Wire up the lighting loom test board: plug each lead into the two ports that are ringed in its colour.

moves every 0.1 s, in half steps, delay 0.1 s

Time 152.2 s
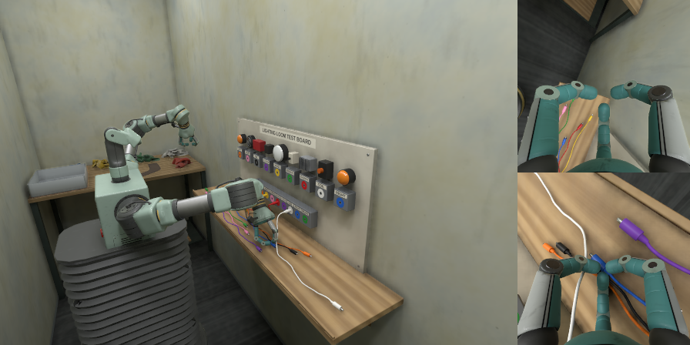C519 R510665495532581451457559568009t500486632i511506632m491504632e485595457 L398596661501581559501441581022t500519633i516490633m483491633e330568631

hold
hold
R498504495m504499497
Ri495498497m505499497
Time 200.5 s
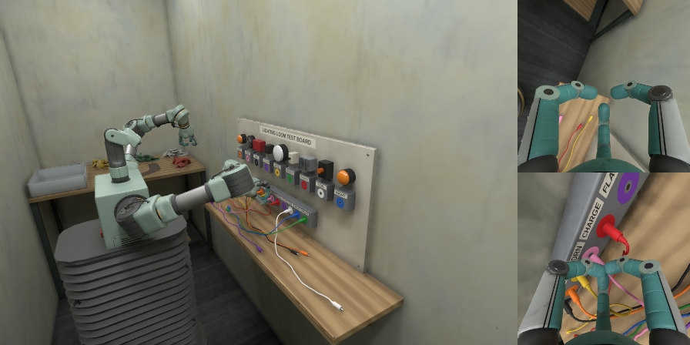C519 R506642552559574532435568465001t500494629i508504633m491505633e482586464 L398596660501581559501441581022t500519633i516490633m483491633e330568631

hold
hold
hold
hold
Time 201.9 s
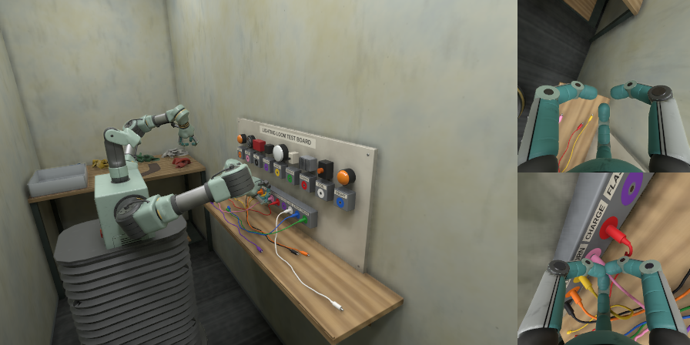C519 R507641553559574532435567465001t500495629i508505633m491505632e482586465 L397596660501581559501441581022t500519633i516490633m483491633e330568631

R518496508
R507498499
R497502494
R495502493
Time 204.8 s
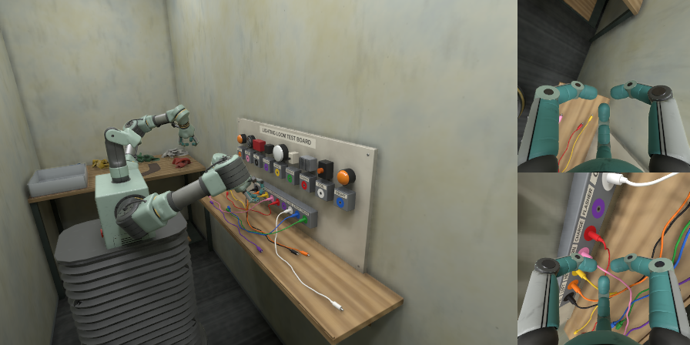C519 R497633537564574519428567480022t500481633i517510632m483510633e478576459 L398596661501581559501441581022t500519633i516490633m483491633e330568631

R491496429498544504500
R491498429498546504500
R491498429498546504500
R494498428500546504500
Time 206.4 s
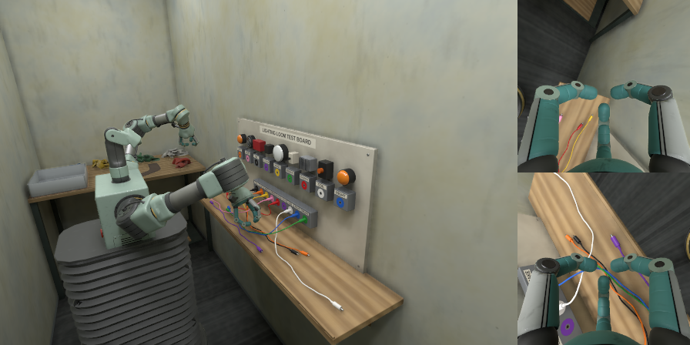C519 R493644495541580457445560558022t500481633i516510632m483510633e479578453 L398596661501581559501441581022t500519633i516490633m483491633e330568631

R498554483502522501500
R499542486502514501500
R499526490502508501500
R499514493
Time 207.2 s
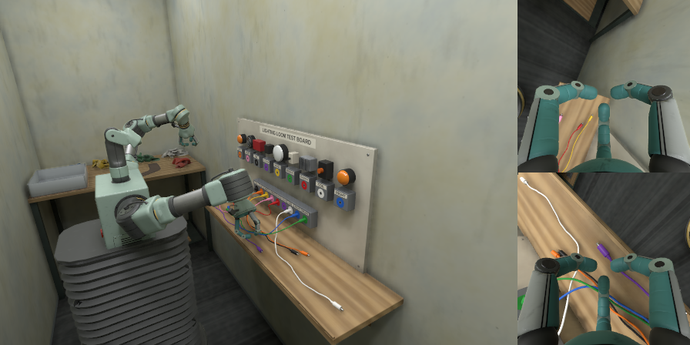C519 R493654492535581453452559565022t500481633i516510632m483510633e482585453 L398596661501581559501441581022t500519633i516490633m483491633e330568631

R506506489509504505500
R511512481517510511500
R517520468525516516500
R520522463529518518500
R521526461529518518500
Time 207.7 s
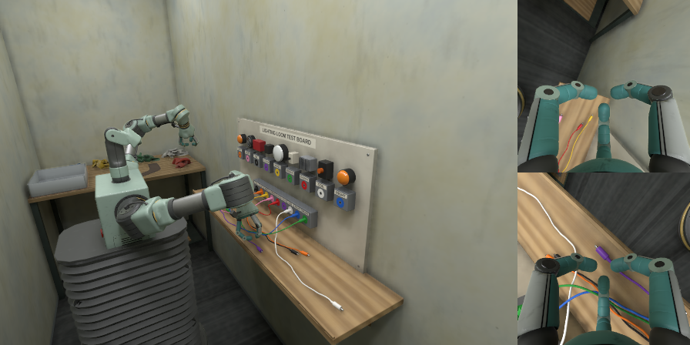C519 R495657489527587459452549573022t500481633i516510632m483510633e482591442 L398596661501581558501441581022t500519633i516490633m483491633e330568631

R521526466528516515500
R516528475518510510500
R510526485509504505500
R507516495
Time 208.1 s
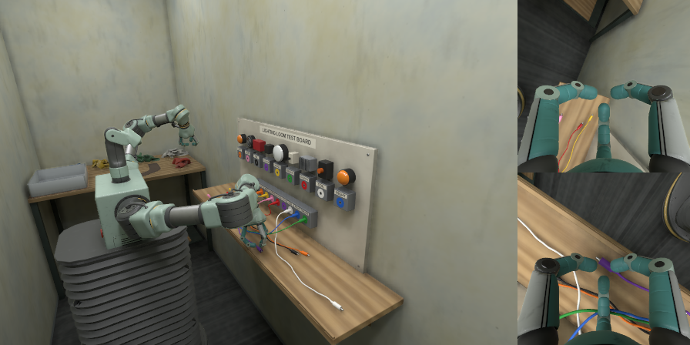C519 R498662484516594471456533583022t500481633i516510632m483510633e481599432 L398596660501581559501441581022t500519633i516490633m483491633e330568631

R510508503
R518500510
R525498513
R524496511
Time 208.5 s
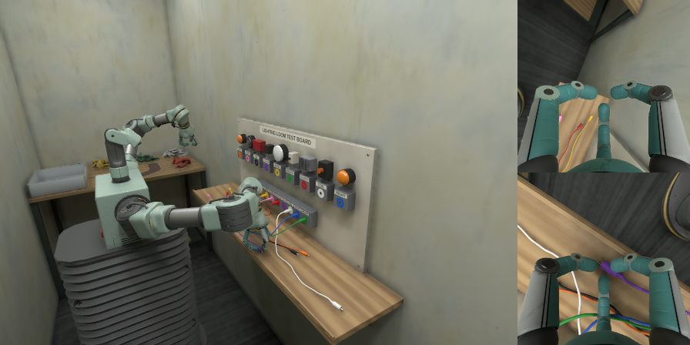C519 R501664485515595471455533583022t500481633i517510632m483510633e482599433 L398596660501581559501441581022t500519633i516490633m483491633e330568631

R518498508
R506498506493500496500
R498496508486500492500
R489494512475500487500
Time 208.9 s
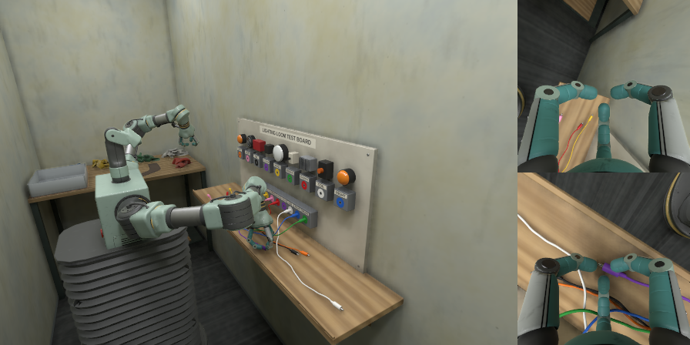C519 R504664487516594469456535583022t500481633i517510632m483510633e483598437 L398596660501581559501441581022t500519633i516490633m483491633e330568631

R488494514468500483500
R486496513467500482500
R489500512472500485500
R492506507482500490500
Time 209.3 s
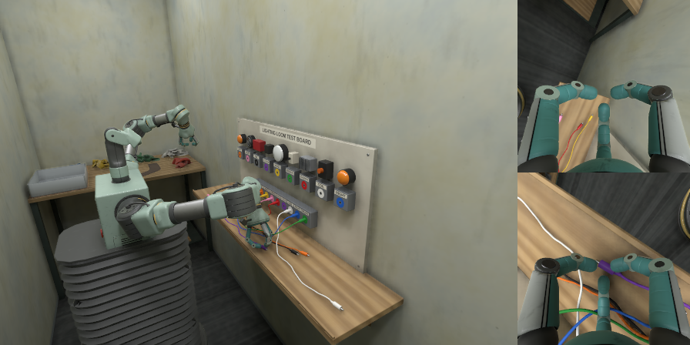C519 R502663489525585453460553574022t500481633i516510632m483510633e484594450 L398596661501581559501441581022t500519633i516490633m483491633e330568631

R495510504
R496510500
hold
R499502497500500500500m500501500
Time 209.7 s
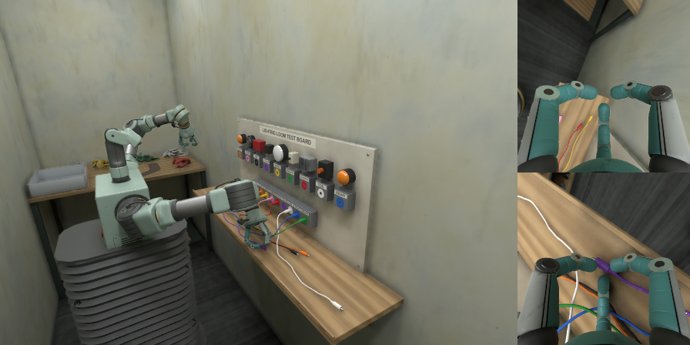C519 R501664490528581448462559571022t500481633i517509632m483509633e484594453 L398596661501581559501441581022t500519633i516490633m483491633e330568631

R499502497
Ri500502501m501502500
Rt500504500i497499501m504500500
R496502498t500505500i496499501m505499500
R495504497t500505500
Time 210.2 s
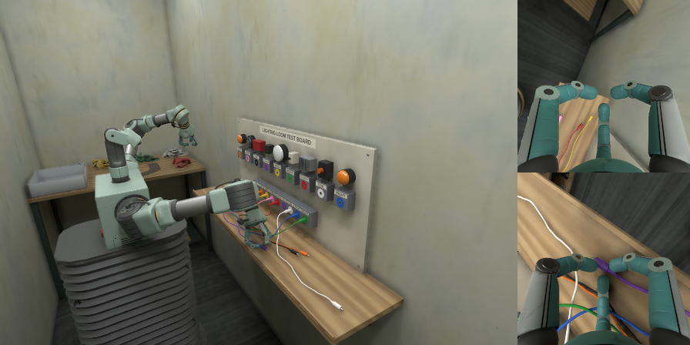C519 R501665490528581448462559572017t500484633i515507633m485508632e484594453 L398596661501581559501441581022t500519633i516490633m483491633e330568631

R494504499t500505500i495498500m505498500
R494504499t500504500i495498500m504498500
R494506499t500499500i495498500m504498500
Rt500501499i498500499m501500500
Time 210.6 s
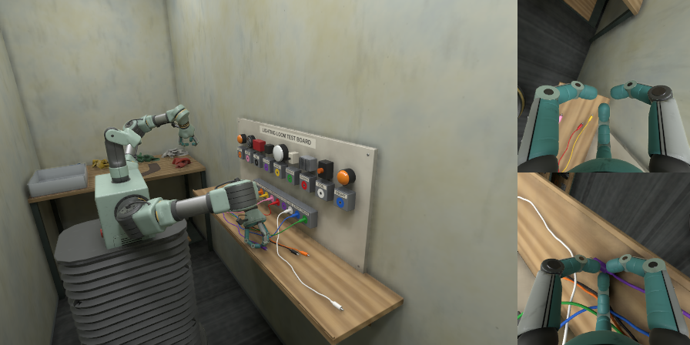C519 R500665490528581448462559571010t500486633i511505634m489506633e484594454 L398596661501581559501441581022t500519633i516490633m483491633e330568631

Rt500504498i494498496m506498496
R497508496t500505498
hold
hold
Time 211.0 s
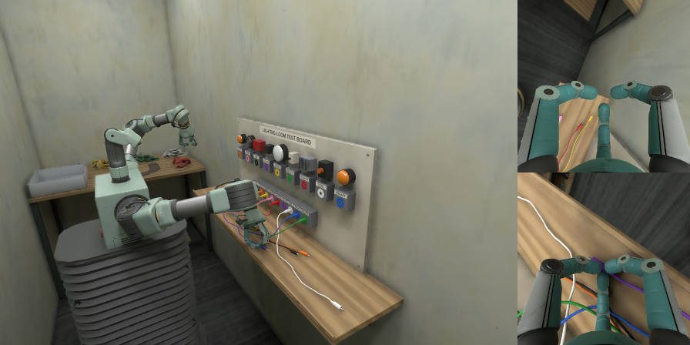C519 R500665491528581448462559571008t500488631i511504633m489505633e484594454 L398596661501581559501441581022t500519633i516490633m483491633e330568631

R500504496
R500498496
R498482495
R498466495
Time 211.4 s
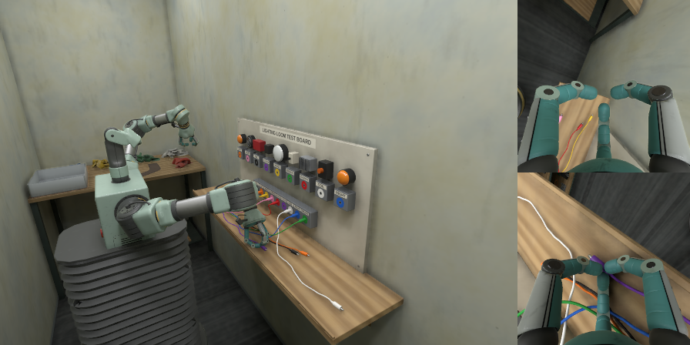C519 R500664490528581448462559571005t500489630i510505632m490505632e484594454 L398596661501581559501441581022t500519633i516490633m483491633e330568631

R498452495t500502500i495498496m505498497
R499452497i494498496m506497496
R498466499t500503499i493497496
R498482499t500504498i492497495m507496495
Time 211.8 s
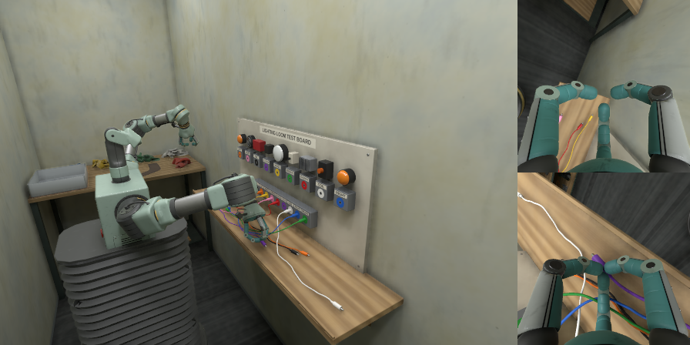C519 R500657490528581448462559571005t500490631i510504632m491505632e483589453 L398596660501581559501441581022t500519633i516490633m483491633e330568631

Ri492496494m508496495
Rt500504498i491496494m509495494
Rt500503498i490496493m510496493
Rt500504498i489496492m511495492
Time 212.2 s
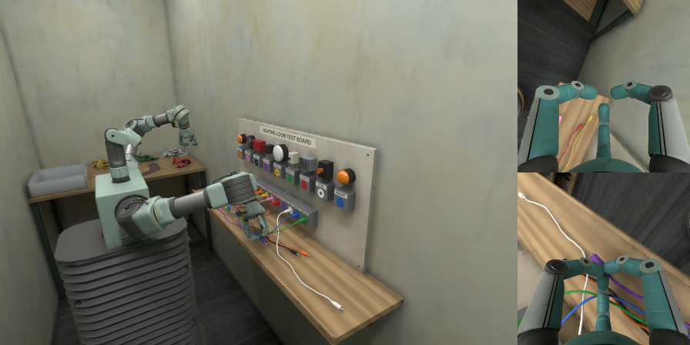C519 R500656490528581448462559571002t500493630i509503632m491504632e483588453 L398596661501581559501441581022t500519633i516490633m483491633e330568631

hold
hold
R491498495500498500500
R481496494500496500500t500504498i488495492
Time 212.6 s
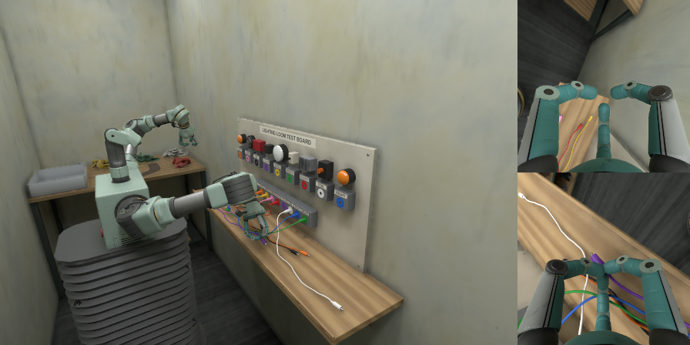C519 R500656490528581448462559571002t500493629i509503632m491504632e483588453 L398596661501581559501441581022t500519633i516490633m483491633e330568631

R462494490498490499500
R446492491499486497500
R433488488498480499500
R431480489498476499500
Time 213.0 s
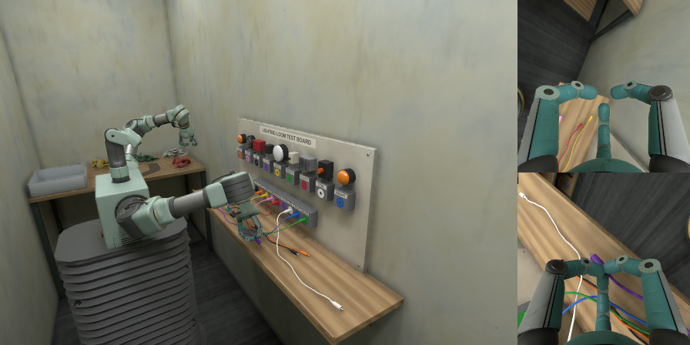C519 R492655489533580450457560568001t500493630i509503633m491504632e482587452 L398596660501581559501441581022t500519633i516490633m483491633e330568631

R441468491496470498500
R457458495496466498500
R477448501496462498500
R493440505496462498500
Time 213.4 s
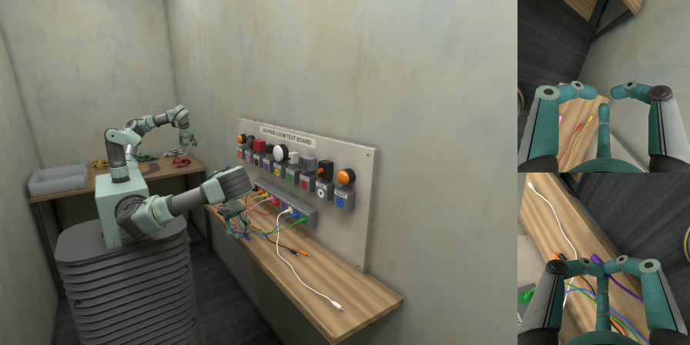C519 R484649488543579456445562556001t500493630i509503633m491504632e480581451 L398596661501581559501441581022t500519633i516490633m483491633e330568631

R501434507497460496500
R505434507497460496500
R508440511497458496500
R513450518497458496500
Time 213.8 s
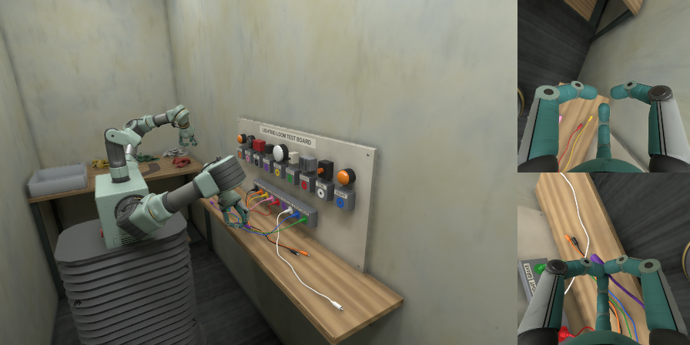C519 R485638490554577467434564540001t500493630i509503633m491504632e475572446 L398596661501581559501441581022t500519633i516490633m483491633e330568631

R520462527497458496500
R525474537498458495500
R531486544500458496500
R534494551500458496500
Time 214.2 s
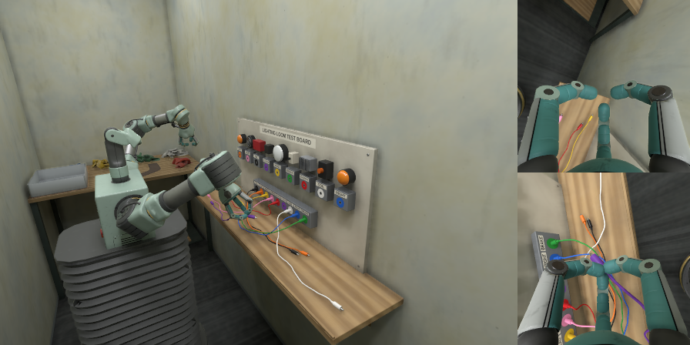C519 R489633497563575482428566521001t500493630i509503633m491504632e473569444 L398596661501581559501441581022t500519633i516490633m483491633e330568631

R536498551500458496500
R537498552500458496500
R536500551501458494500
R536502551501458494500e510522490
